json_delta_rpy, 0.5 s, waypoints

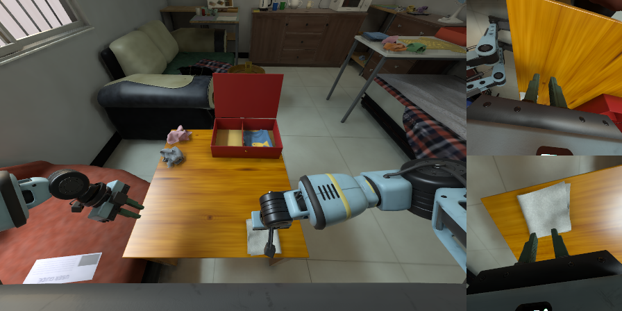R 380 -121 637, 9 -8 -99, -3 100 -8, 29. L 413 329 691, -1 -42 -91, 100 -1 -1, 20. Base. Head 0 50. Camera 216 0 1226, 64 0 -77, 0 -100 0

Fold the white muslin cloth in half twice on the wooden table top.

{"right": {"position": {"x": -23.5, "y": 16.5, "z": -12.5}, "rotation": {"roll": 2.1, "pitch": -2.7, "yaw": -1.1}, "grip": 0.13}, "left": {"position": {"x": 0.0, "y": -0.1, "z": 0.0}}}
